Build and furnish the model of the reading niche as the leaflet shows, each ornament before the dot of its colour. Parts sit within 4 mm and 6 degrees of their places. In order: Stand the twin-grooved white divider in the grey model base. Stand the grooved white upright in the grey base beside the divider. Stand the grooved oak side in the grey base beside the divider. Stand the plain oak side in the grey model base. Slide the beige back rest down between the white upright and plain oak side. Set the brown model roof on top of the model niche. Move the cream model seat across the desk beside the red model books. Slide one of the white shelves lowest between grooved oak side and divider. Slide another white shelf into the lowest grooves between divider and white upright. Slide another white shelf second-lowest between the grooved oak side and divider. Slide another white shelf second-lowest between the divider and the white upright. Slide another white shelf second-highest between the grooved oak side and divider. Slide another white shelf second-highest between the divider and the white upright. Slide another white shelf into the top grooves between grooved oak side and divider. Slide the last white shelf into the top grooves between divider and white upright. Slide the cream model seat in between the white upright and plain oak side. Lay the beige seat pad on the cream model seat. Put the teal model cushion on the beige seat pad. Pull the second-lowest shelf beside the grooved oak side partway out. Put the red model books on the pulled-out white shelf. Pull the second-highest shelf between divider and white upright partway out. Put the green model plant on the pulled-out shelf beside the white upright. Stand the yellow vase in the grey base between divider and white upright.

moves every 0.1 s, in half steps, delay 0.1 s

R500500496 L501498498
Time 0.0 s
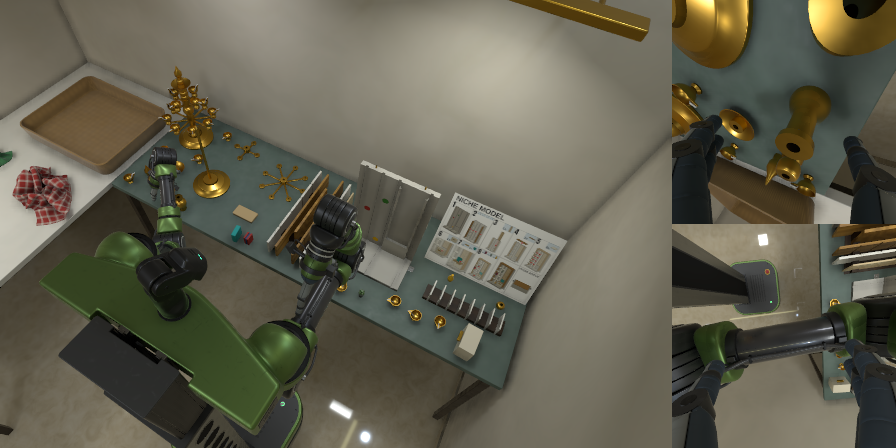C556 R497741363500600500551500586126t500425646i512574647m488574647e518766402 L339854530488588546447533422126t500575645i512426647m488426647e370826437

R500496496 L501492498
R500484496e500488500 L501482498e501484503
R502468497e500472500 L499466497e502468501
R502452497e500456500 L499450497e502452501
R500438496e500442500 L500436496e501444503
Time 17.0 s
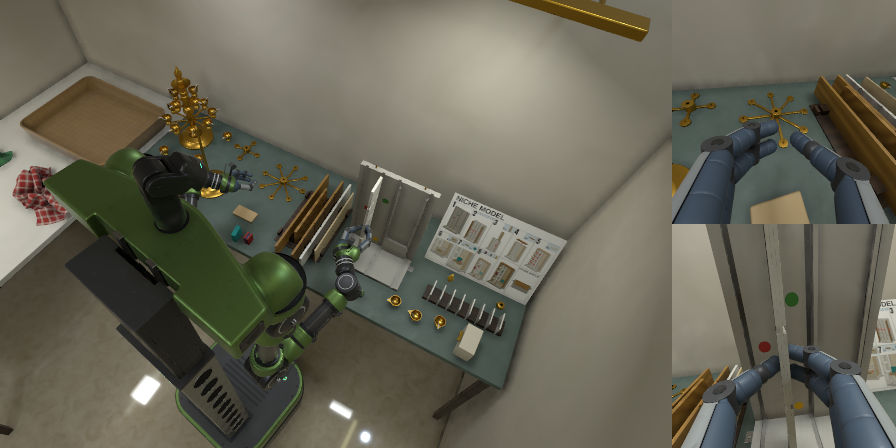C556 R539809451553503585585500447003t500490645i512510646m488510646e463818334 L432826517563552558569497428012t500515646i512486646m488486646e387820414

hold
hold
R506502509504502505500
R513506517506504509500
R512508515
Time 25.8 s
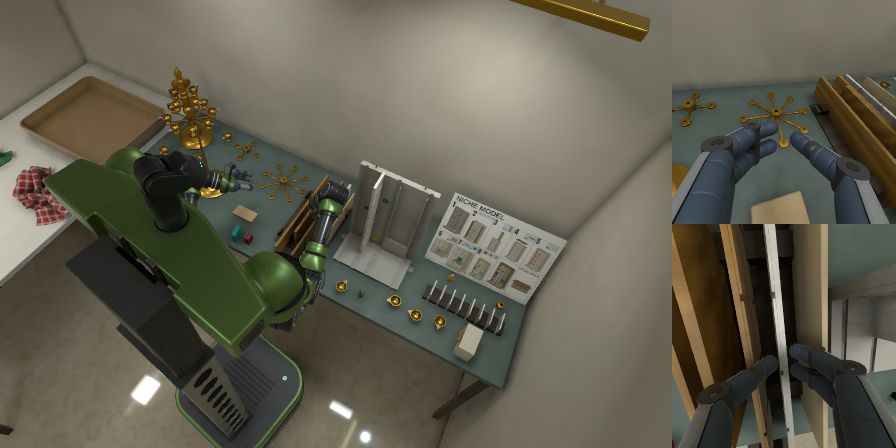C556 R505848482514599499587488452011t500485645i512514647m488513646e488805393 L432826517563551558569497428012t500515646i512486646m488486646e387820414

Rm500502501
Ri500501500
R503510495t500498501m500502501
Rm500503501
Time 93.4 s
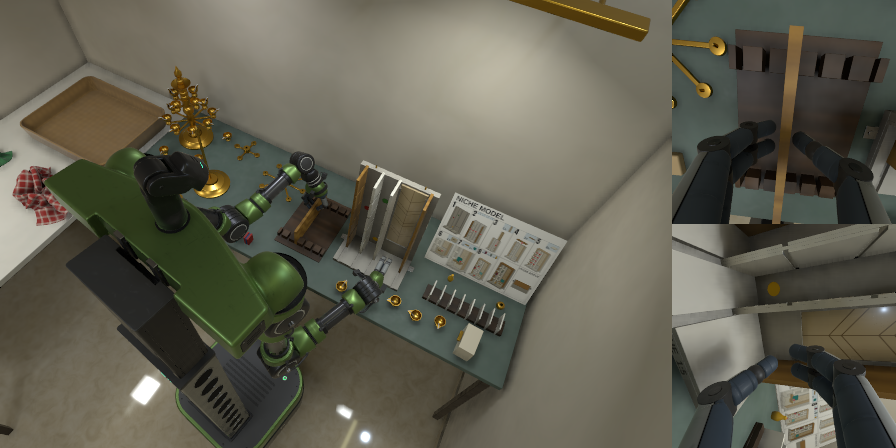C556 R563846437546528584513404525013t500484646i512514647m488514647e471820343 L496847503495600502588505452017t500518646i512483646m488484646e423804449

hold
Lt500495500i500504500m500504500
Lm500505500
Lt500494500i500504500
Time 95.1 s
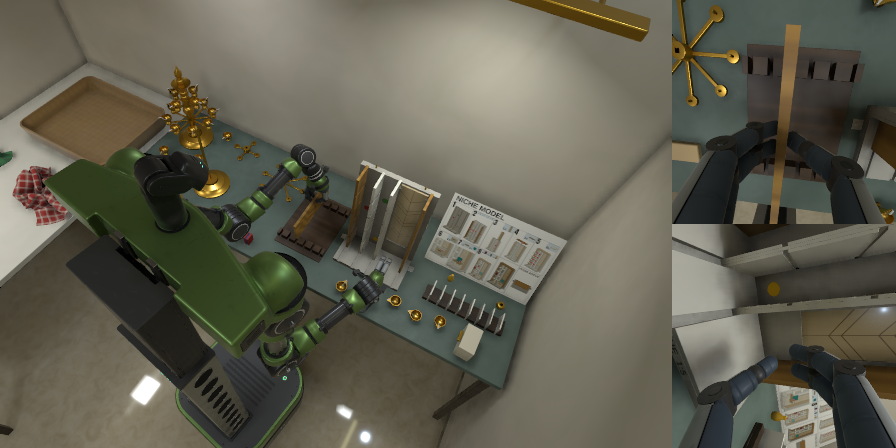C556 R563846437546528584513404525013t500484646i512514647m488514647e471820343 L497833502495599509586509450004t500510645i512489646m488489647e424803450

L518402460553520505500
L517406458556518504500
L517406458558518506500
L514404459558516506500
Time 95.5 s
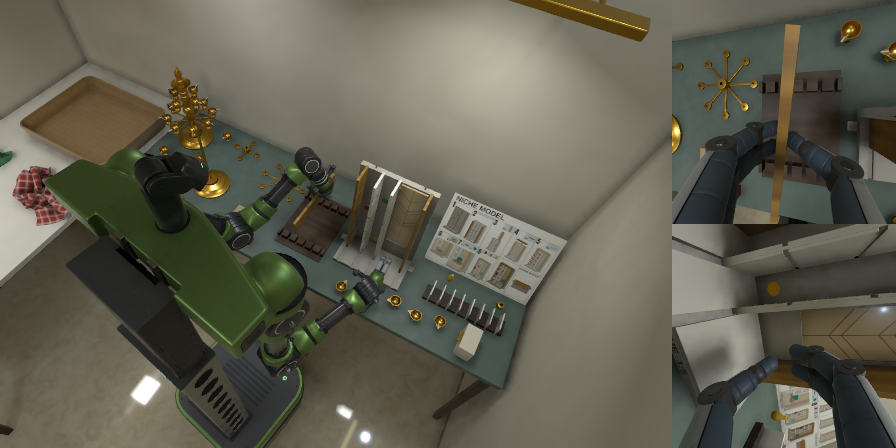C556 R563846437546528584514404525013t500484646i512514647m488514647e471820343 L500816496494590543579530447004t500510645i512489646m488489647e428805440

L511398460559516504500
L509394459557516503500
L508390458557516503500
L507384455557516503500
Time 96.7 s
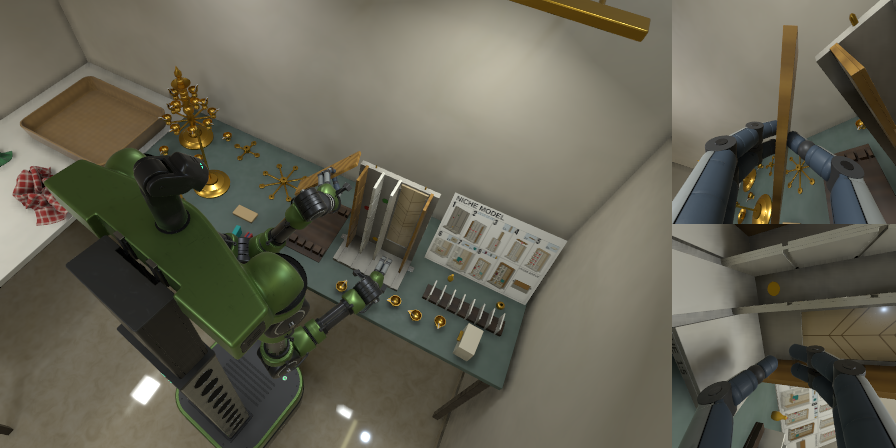C556 R563846437546528584514404525013t500484646i512514647m488514647e471820343 L512761470514518597555580477004t500510645i512488646m488489647e439804416

L583434424543526534500
L600448431539528536500
L611458435538528538500
L623470443535526538500
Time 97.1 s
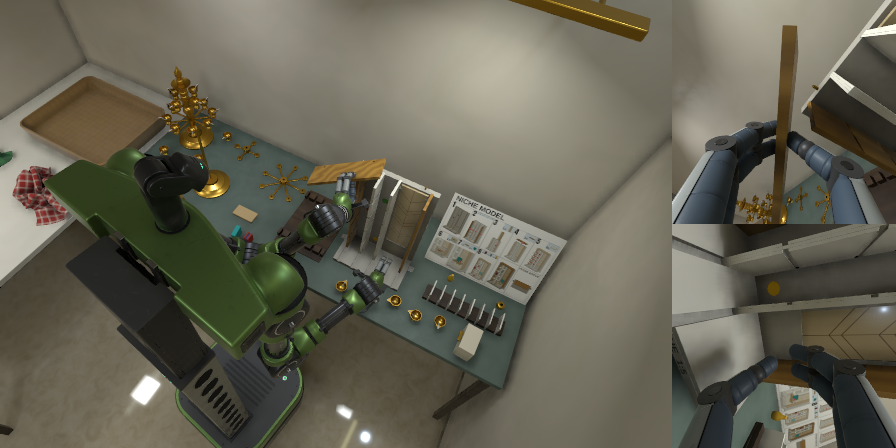C556 R563846437546528584514404525013t500484646i512514647m488514647e471820343 L528751458527499596535593491004t500510645i512488646m488489647e447798409

L628478450533526537500
L630488459530524535500
L626496468526522533500
L606506481521518527500
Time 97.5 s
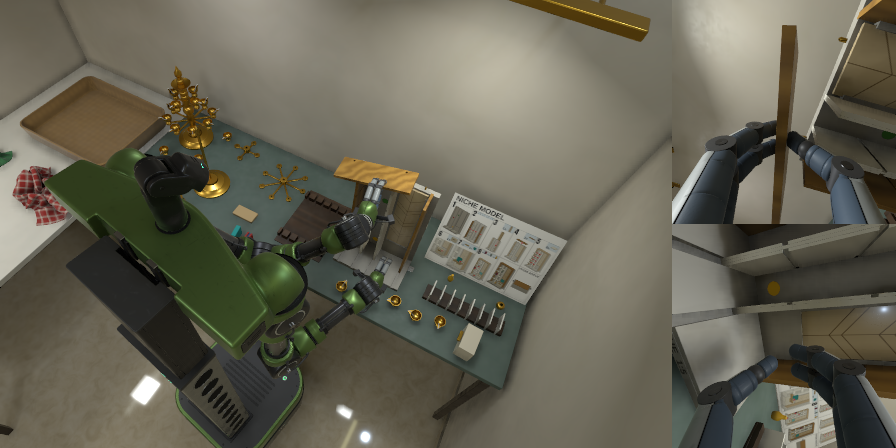C556 R563846437546528584514404525013t500484646i512514647m488514647e471820343 L550749451541490591514599505004t500510645i512488646m488489647e456789406

L581514494516514520500
L546514503
L520512506
hold
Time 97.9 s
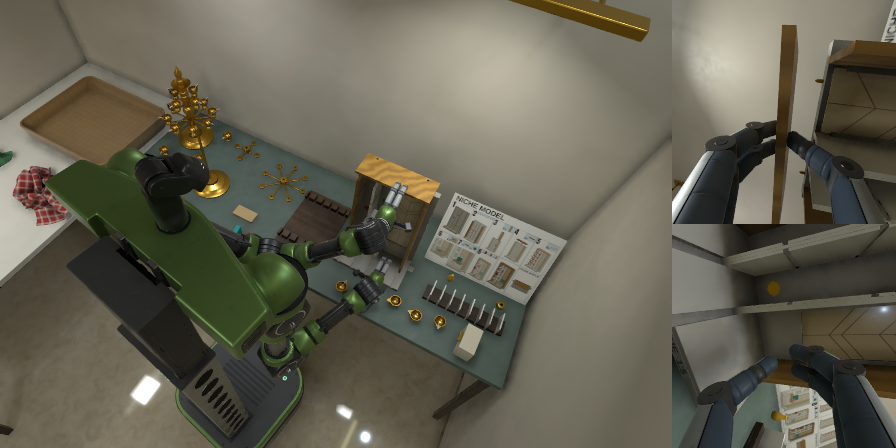C556 R563846437546528584514404525013t500484646i512514647m488514647e471820343 L561751450547487587506599511004t500510645i512488646m488489647e460785406

L497504501500502500500
hold
hold
hold
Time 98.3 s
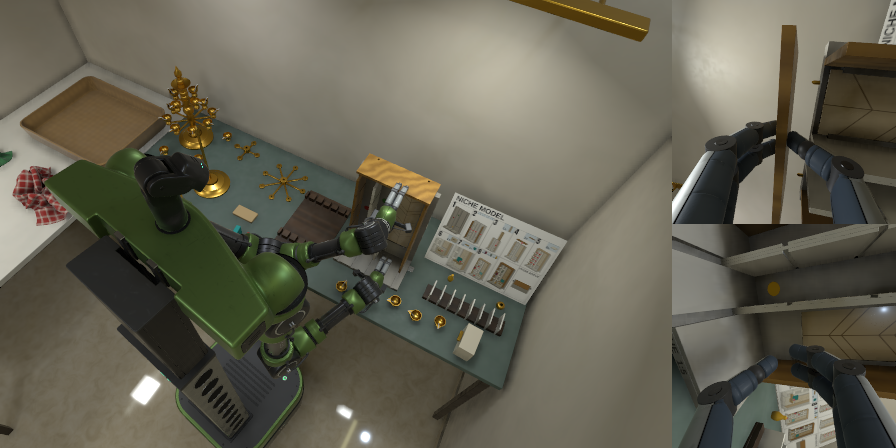C556 R563846437546528584514404525013t500484646i512514647m488514647e471820343 L561752450548488587506599511004t500510645i512488646m488489647e459785406

hold
hold
hold
L493498500t500480490i500519491
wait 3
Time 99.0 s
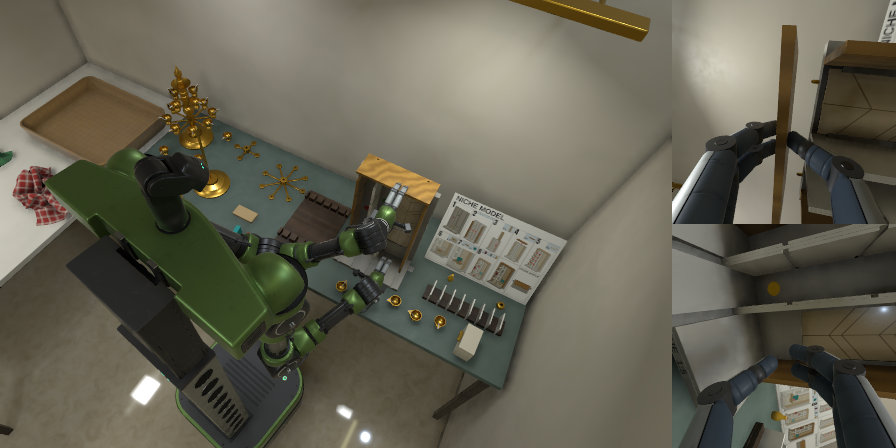C556 R563846437546528584514404525013t500484646i512514647m488514647e471820343 L561752450548488587506599511004t500510645i512488646m488489647e459785406

hold
L500508500504498500500
L502520501507496500500
L501528503509496501500
L501528503507496500500
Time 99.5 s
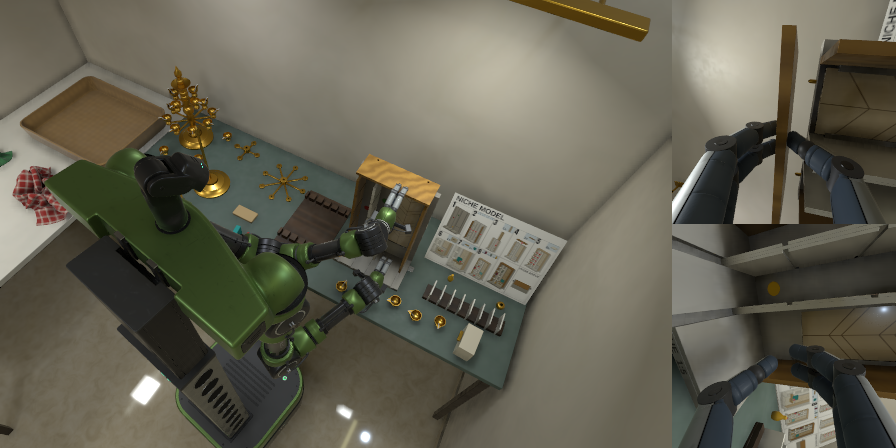C556 R563846437546528584514404525013t500484646i512514647m488514647e471820343 L561754451546485587505599514004t500510645i512488646m488489647e458786406

L499524502
L497518501502498501500
L496516500499498502500m500520490
L496514500496500502500
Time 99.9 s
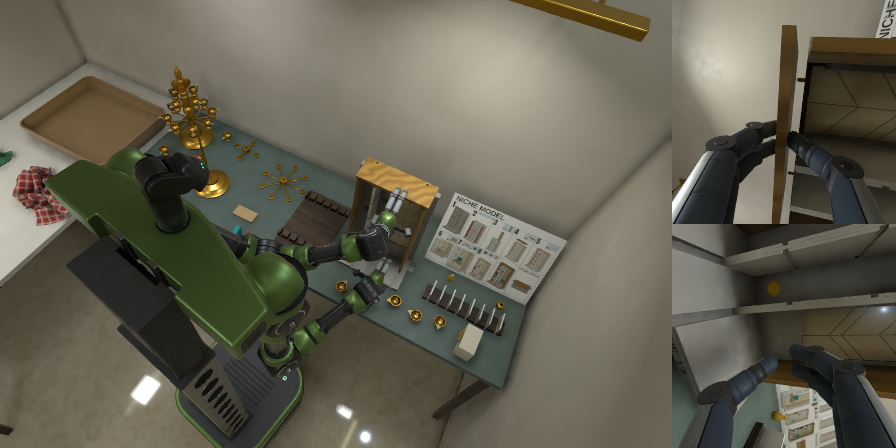C556 R563846437546528584514404525013t500484646i512514647m488514647e471820343 L562758451545484588505599515004t500510645i512488646m488489647e458787406

L496512500
L496510500497500501500
hold
L497504501
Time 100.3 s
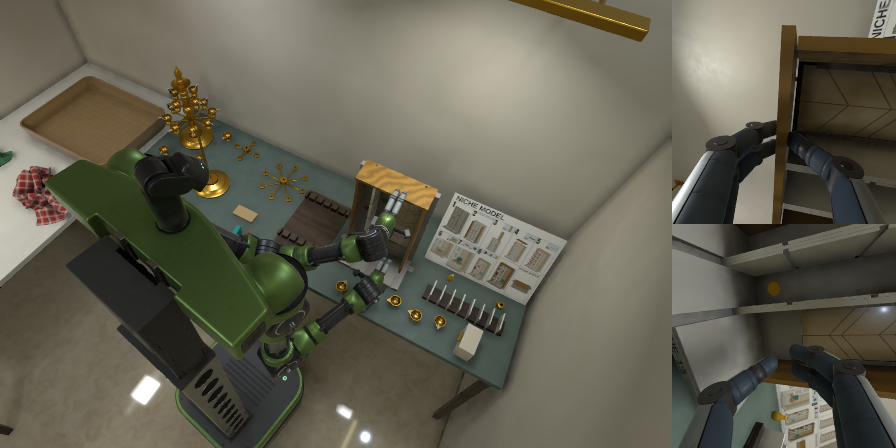C556 R563846437546528584514404525013t500484646i512514647m488514647e471820343 L562760451545486588504599513004t500510645i512488646m488489646e457787406

hold
hold
R500494493506508501500t500496500i500504500m500504500 L497500498t500485493i500515493m500515493
R502488482511516505500t500488500i500512500m500512500 Lt500495498i500505498m500505498
R506482471518526509500t500480500i500520500m500520500 L495500497t500501500i500499500m500499500
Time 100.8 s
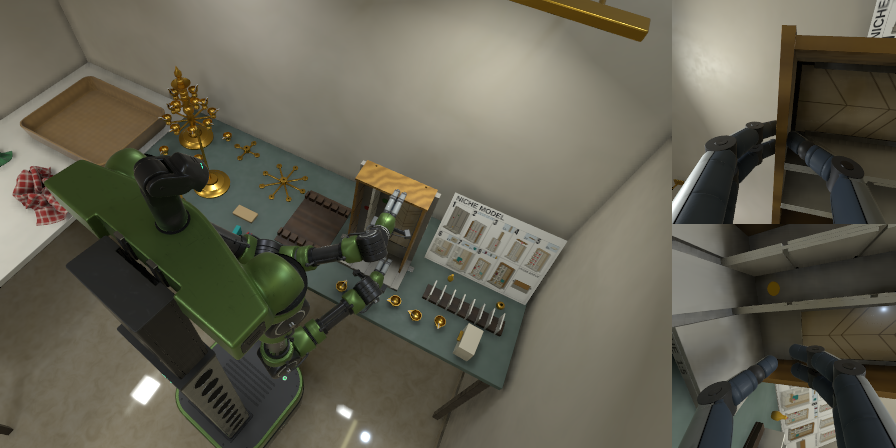C556 R563845437546528584514404524014t500484646i512515647m488515647e471820342 L562761451545486588504599513004t500510645i512488646m488489647e457787406

R512478462523534512500t500475500i500523500m500524500 L493500496t500502500i500498500m500498500
R518476457526540514500t500473500i500528500m500528500 Lt500503500i500497500m500497500
R521476454531544515500t500472499i500529499m500529499 L493500493t500504500i500497500m500497500
R525478452532546517500t500476499i500526499m500525499 L485500479t500509500i500493499m500493499
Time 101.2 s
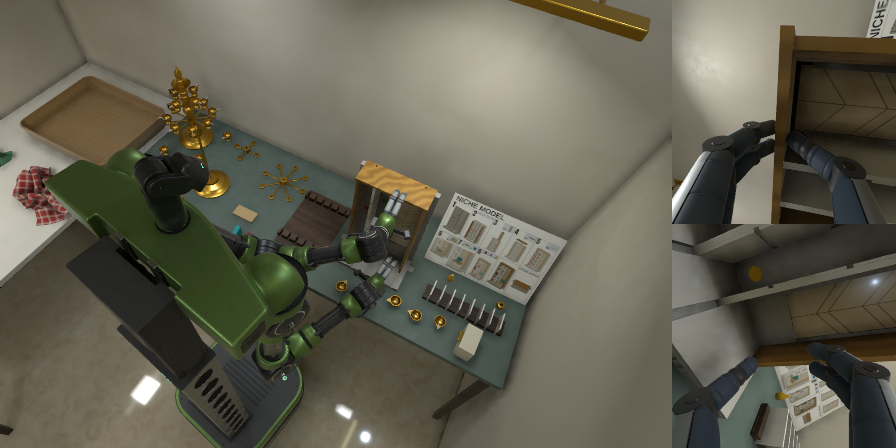C556 R566842431559521578523403509062t500459646i512538647m488539647e466819340 L561761451545486588504599513009t500512645i512485647m488486647e457788406

R529478454533548518500t500484499i500518499m500517499 L477502462m500494499
R533482455532548520500 L464496449498498499500i500497500m500496500
R536484457532548520500 L451482446496498495500m500499500
R540488459533546523500 L436454470489494488500
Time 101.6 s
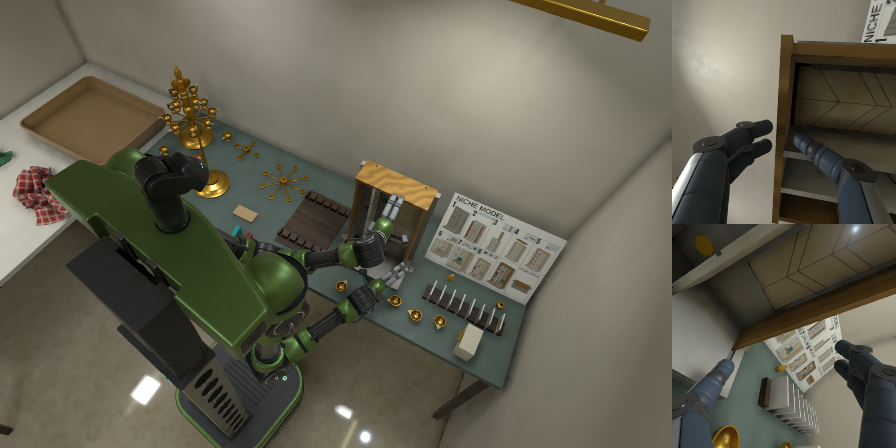C556 R571839423576516563532407485111t500435645i512564647m488563646e463819337 L559761446545486588504599513023t500520645i512479646m488480646e455789404

R543490461533546523500t500499500 L424426504481490478500
R546492460533546523500 L418410541475488472500
R548492461533546523500 L414412566472488469500
R550494461532546525500 L412426584471488468500
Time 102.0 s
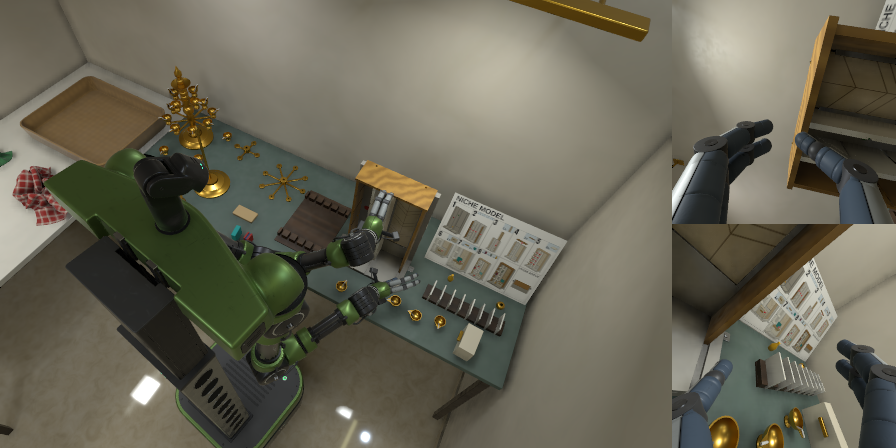C556 R580837415589517542537418456114t500434645i512565647m488564646e464819339 L546750445540491591515599503024t500521645i512480647m488480646e454791404

R552496459532546525500 L413440597471490468500
R550496458533546523500 L414458607471492468500
R551496456533546523500 L417472613472492469500
R549496455531546522500 L419486619474492470500
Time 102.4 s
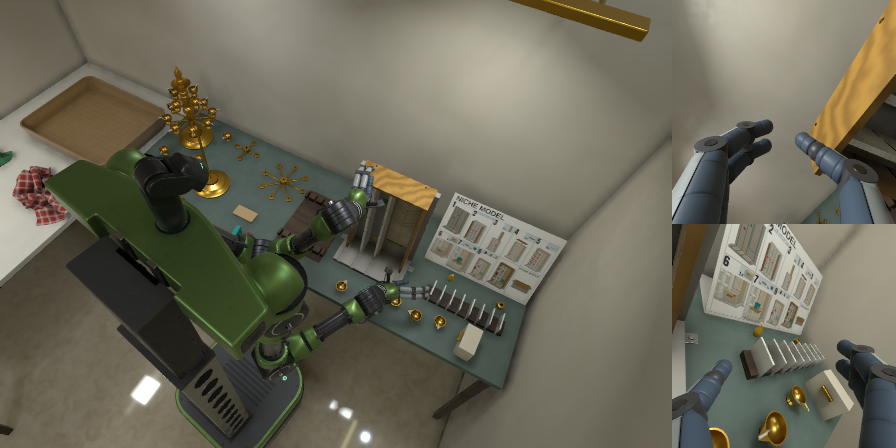C556 R589837408595524521532434433114t500434645i512565647m488564646e468819341 L532741461534500594533593487024t500521645i512480647m488480646e453792413

R552496455531546522500 L422494621474494470500
R549500453531546522500 L422502621476494471500
R550498451532548520500 L420508620478496472500
R548498450532548520500 L417512618478496472500
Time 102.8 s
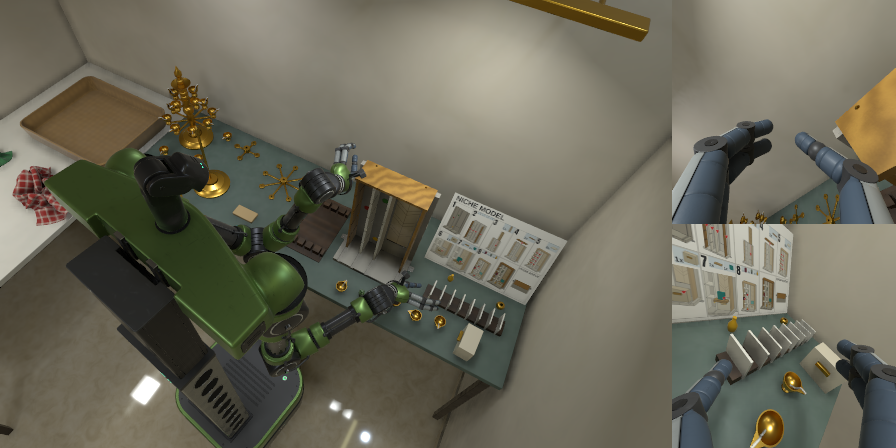C556 R598837400594535502520451415114t500434645i512565647m488564646e473820345 L520741481532509594549584476024t500521645i512480647m488480646e449795426

R548496450532548520500 L412516615478496472500
R548496450532548520500 L408520610478496472500
R547494451532548520500 L404522608478496475500
R547494451532548520500 L399522602478496475500
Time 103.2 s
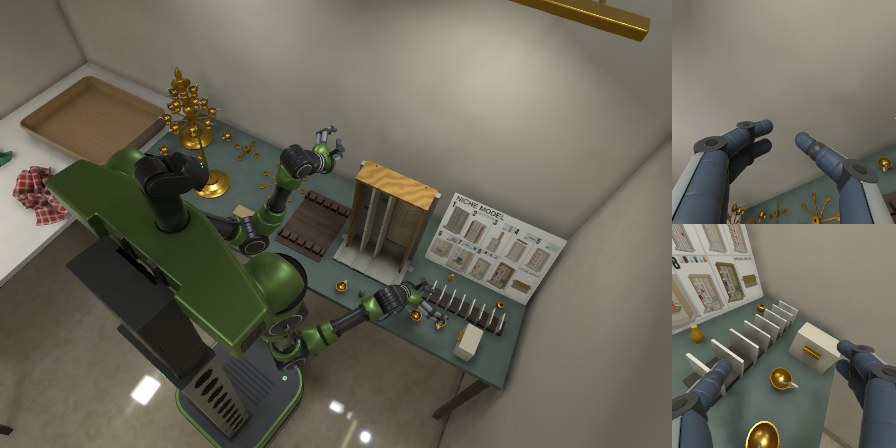C556 R605838393588545486502467406114t500434645i512565647m488564646e479819347 L508743498532515594561573468024t500521645i512480647m488480646e442798436

R549494453532548520500 L395522597478496475500
R549496453532546520500 L390524589479498477500
R549496453532546520500 L386526584479498477500
R546496453532546520500 L380528576481498478500
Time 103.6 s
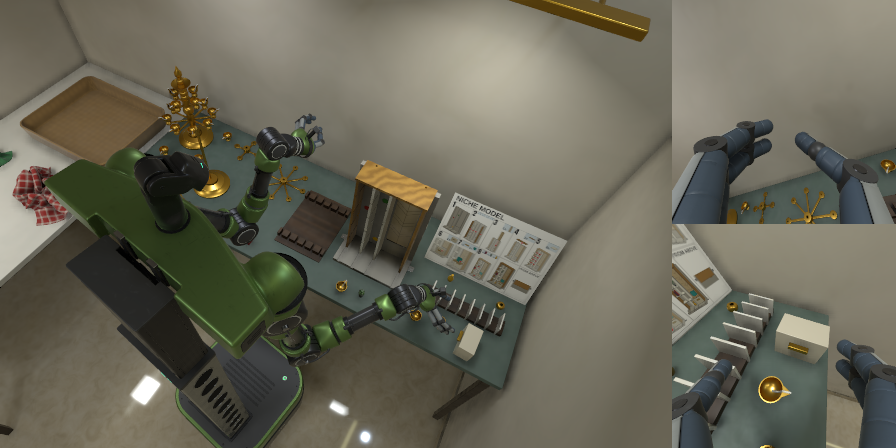C556 R613837385576559473479483404114t500434645i512565647m488564646e488818350 L491747514533522592571559461024t500521645i512480647m488480646e430802446

R546496456531544519500 L374530570481498478500
R542502460524538518500 L370530560479498480500
R537508467520530513500 L368530552479498480500
R530510474514520508500 L365530543482496479500
